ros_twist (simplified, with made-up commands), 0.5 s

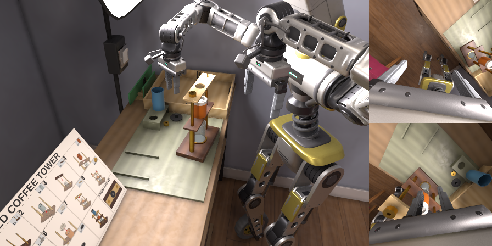R 409 -265 1089, -1 0 -100, 27 -96 -1, 34. L 312 138 1247, 0 0 -100, 0 -100 0, 110. Base. Camera 727 667 1664, -29 -74 -60, -93 37 -1

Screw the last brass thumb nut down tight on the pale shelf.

right_twist: {linear: {x: -0.006, y: -0.099, z: -0.161}, angular: {x: 0.00, y: -0.01, z: 1.62}}
right_gripper: {position: 0.034}
left_twist: {linear: {x: 0.000, y: 0.000, z: 0.000}, angular: {x: 0.00, y: 0.00, z: 0.00}}
left_gripper: {position: 0.110}
cmd_vel: {linear: {x: 0.000, y: 0.000}, angular: {z: 0.000}}
